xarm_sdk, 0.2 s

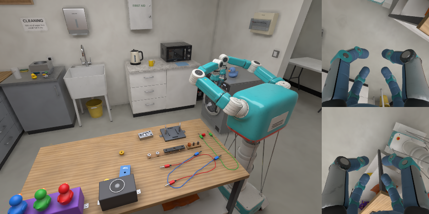R 491 -92 222, 1 0 -100, -89 45 -1, 34, tips 0 -24 123, 24 0 123, 0 24 123, -24 0 123. L 410 64 219, -1 1 -100, -88 48 1, 35, tips 0 24 123, 24 0 123, 0 -24 123, -24 0 123. Base. Camera -549 1123 829, 75 -42 -51, -49 -87 -1
right.set_servo_cartesian([491.2, -91.6, 221.9, -179.4, 0.0, -116.9])
right.set_gripper_position(232)
right.move_thumb(0.0, -23.8, 123.1)
right.move_index(23.8, 0.0, 123.0)
right.move_middle(0.0, 24.0, 123.2)
right.move_ring(-23.9, 0.0, 123.1)
left.set_servo_cartesian([410.0, 64.4, 218.7, 179.5, 0.4, -118.8])
left.set_gripper_position(233)
left.move_thumb(0.0, 23.8, 123.1)
left.move_index(23.9, 0.0, 123.1)
left.move_middle(0.0, -24.1, 123.2)
left.move_ring(-24.2, 0.0, 122.7)
base.move(0.0, 0.0, 0.0)

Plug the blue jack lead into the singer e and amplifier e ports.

right.set_servo_cartesian([493.1, -90.6, 219.9, -179.6, -0.1, -116.9])
left.set_servo_cartesian([412.0, 65.4, 216.7, 179.3, 0.3, -118.7])
base.move(-32.1, -4.7, 4.8)
